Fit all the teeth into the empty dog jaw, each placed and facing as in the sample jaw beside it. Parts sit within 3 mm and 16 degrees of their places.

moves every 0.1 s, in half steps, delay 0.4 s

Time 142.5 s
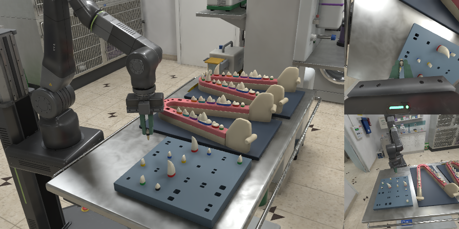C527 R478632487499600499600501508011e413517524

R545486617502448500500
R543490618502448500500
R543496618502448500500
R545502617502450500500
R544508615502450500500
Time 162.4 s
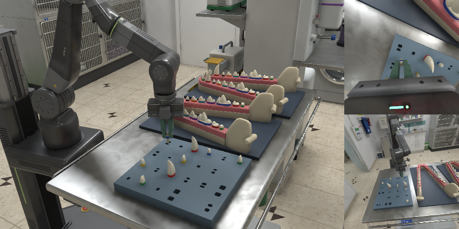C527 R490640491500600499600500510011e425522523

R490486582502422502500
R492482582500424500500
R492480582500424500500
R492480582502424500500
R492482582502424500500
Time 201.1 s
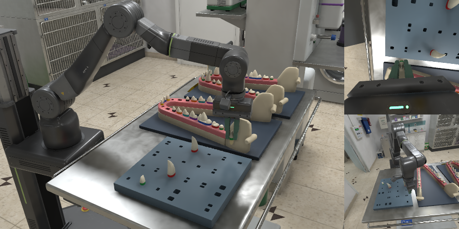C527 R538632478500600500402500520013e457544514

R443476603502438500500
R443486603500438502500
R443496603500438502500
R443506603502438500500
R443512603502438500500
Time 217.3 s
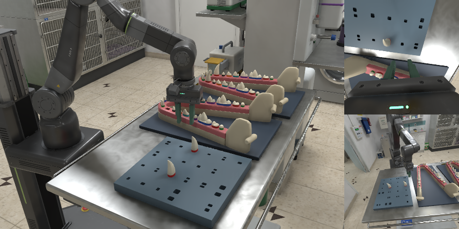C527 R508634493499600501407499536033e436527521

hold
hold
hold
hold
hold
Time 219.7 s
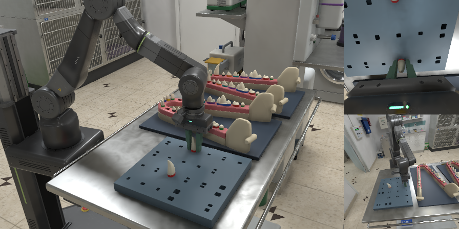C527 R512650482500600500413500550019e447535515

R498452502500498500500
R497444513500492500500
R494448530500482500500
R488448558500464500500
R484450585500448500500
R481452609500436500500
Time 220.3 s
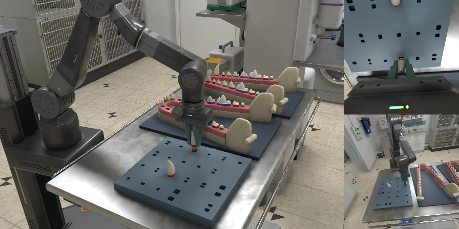C527 R512642483500600500412500548019e443532517

R480456621500428502500
R478462624500424502500
R478470624502422500500
R479482626502422500500
R477492626500422500500
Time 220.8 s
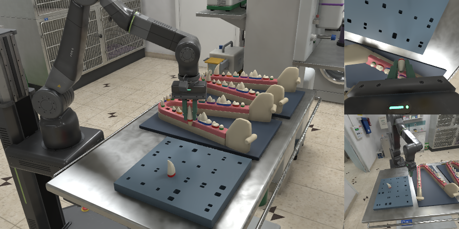C527 R509629508500600499400500498019e431524529

R477502626500424500500
R478506622502424502500
R482508611502430502500
R484510596502442500500
R488508566502460500500
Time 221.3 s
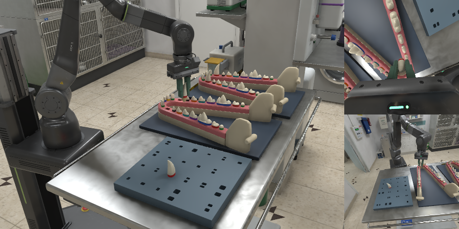C527 R504625542500600499427499431019e423521540

R492506539502476500500
R496504517502488500500
hold
hold
hold
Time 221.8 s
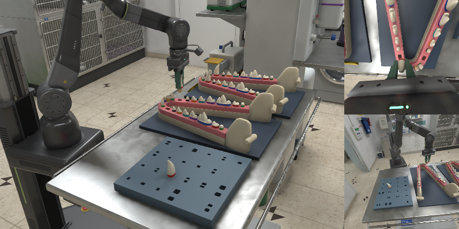C527 R501628565500600500467500406019e423522548

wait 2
R499498496
R499498494
hold
R498498498
hold
R498500498
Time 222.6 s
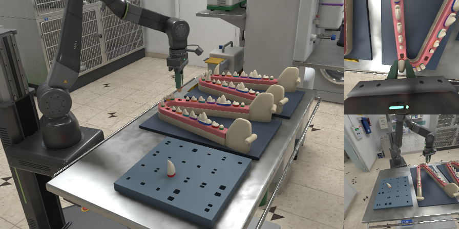C527 R501628565500600500469500405019e423522548

R498514498
R498528498
R498534500
R498532498
R498530498
R498526498
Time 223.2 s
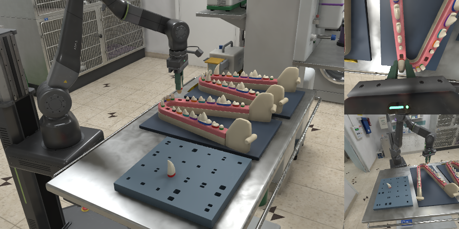C527 R501631565500600500469500405019e424523549

R498522498
R498520498
R500516498
R500510498
hold
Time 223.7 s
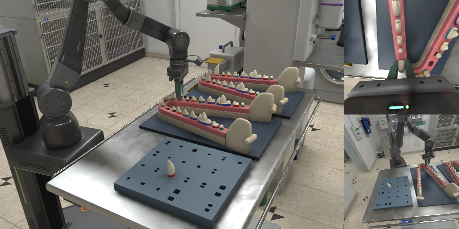C527 R501639565500600500469500405019e428525551

R498502498
hold
hold
R498502498500500500510
R498502498500500500508
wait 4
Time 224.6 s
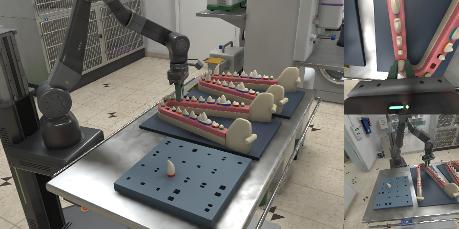C527 R501642565500600500469500405019e430525551

hold
hold
R498464498
R499430496
R497408484500506500500
R497402468500514500506
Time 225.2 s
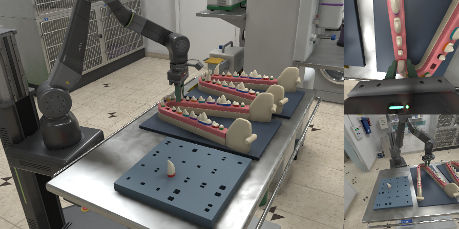C527 R501642565500600500469500405027e430525551

R497420439500526500500
R495446411500538500500
R493474387500550500500
R494492372500556500500
R493508368498558500500
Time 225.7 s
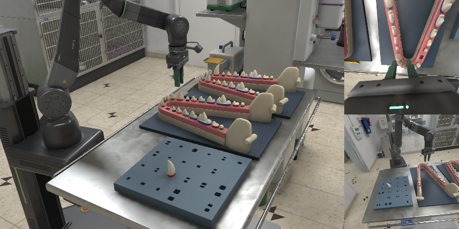C527 R500620558500600500458500409027e419520544

R493520368498558500500
R493528368498558500500
R495534366500558500500
R495536366500558500500
R495536368498558500500
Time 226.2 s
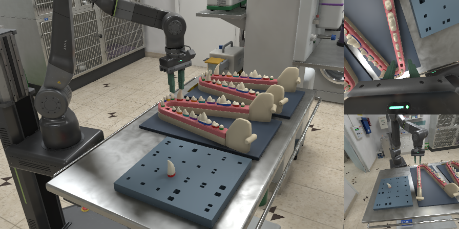C527 R498619524500600500419500441033e416518534

R493534368498558500500
R493530368498558500500
R493526368498558500500
R496520370498558500500
R496514380498552500500
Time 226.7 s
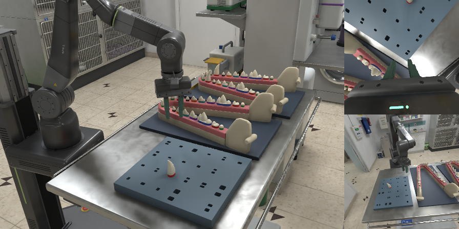C527 R496628488500600501400500493033e424521522

R494510399498544500500
R495506430498532498500
R497502460498518498500
R500500482498508500500
hold
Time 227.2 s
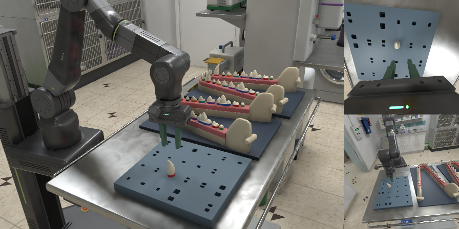C527 R494633455500600501409499542033e432528506

R498498502500500500500
hold
R498502502
R498526502
R498548502
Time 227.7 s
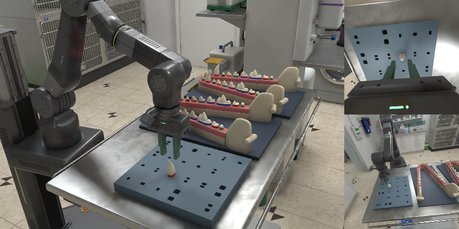C527 R494633449500600500413500550033e433529503

R498558502
R498556502
R498546502
R500530500500500500467
R498516500
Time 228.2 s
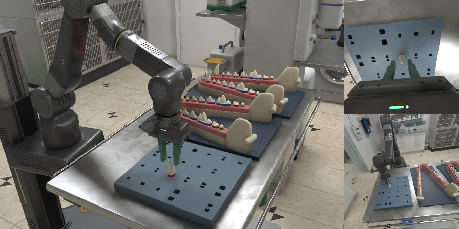C527 R494642450500600500413500550033e437532501

R498506500
hold
hold
hold
hold
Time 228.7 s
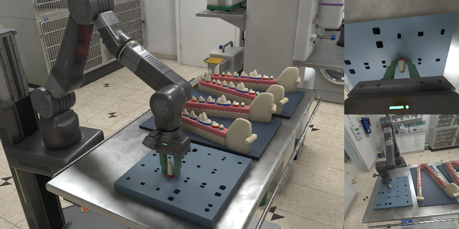C527 R494650450500600500413500550019e440535499

hold
R498498502
R499498504
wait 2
R498474502
R499454504
R497454515500494498500
R497470531500488500500
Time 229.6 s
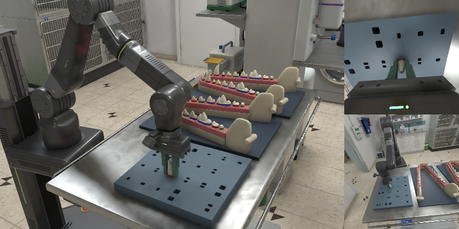C527 R494650450500600500413500550019e440534499

R495480559500478500500
R492486584500466500500
R491490605500456500500
R491494617500452500500
R491494623500450500500
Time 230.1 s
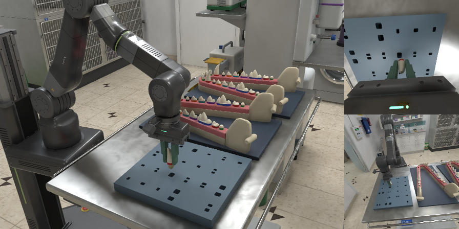C527 R493641457500600500409500541019e435529505

R491490623502450500500
R489488623502450500500
R491486623502450500500
R491480623502450500500
R491478623500450500500
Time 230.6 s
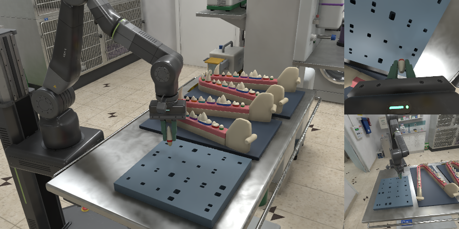C527 R492639488500600499400500497019e427523521

R489476623500450500500
R490474619502450502500
R491472608502454502500
R494474594502462500500
R494478565502474500500
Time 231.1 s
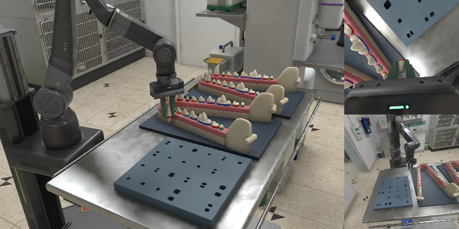C527 R490634522500600499413500451019e418519534

R496482538502484500500
R500490516
R499496504500498500500
hold
hold
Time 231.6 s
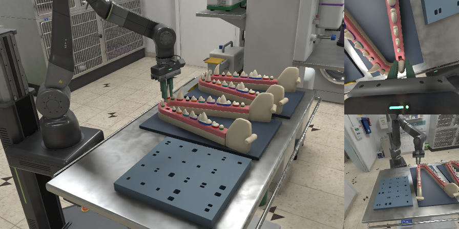C527 R489628544500600500432500427019e412517539

hold
hold
R500500498
R499500496
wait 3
R500514500
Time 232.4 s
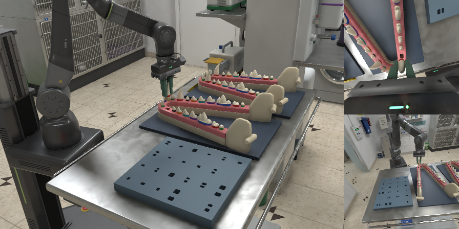C527 R489628544500600500433500426019e413517539

R500528500
R500534500
R498534498
R498532498
R498526498
R498522500
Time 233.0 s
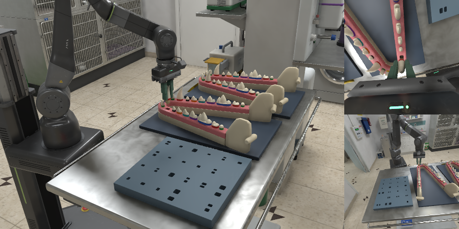C527 R489633544500600500433500426019e416518540

R498522500
R500518498
R500510498
hold
hold
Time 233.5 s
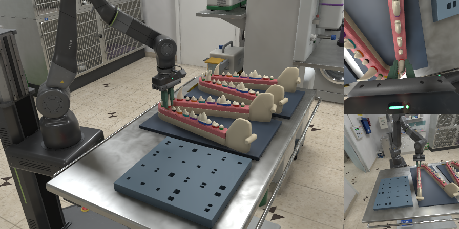C527 R489641545500600500433500426019e420520542

R500502498500500500510
R500502498500500500508
hold
hold
hold
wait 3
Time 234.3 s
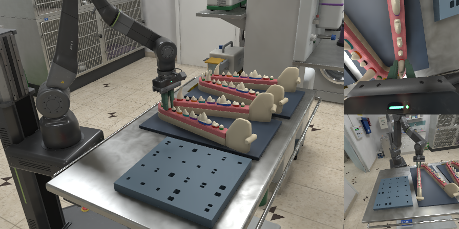C527 R489642544500600500433500426026e421520542

hold
R498474500
R496446499
R489424498
R481416496500500500540
R462412494500500500540
R447412491500500500540
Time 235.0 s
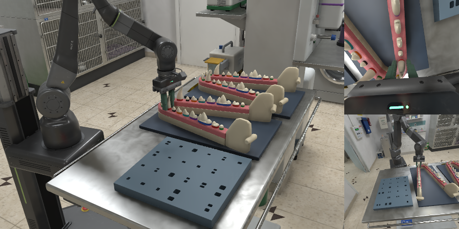C527 R489638544500600500433500426027e418519541

R441416491500500500540
R441424491500500500540
R456436494500500502540
R474452495500500502540
R489474498500500502540
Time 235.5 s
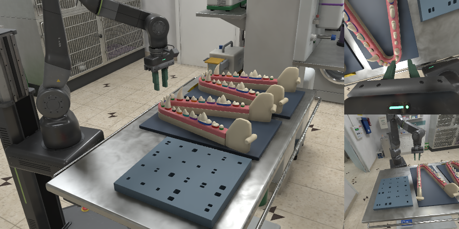C527 R480615543501600500433500426054e396514535

R496492499500500500524
hold
hold
hold
hold
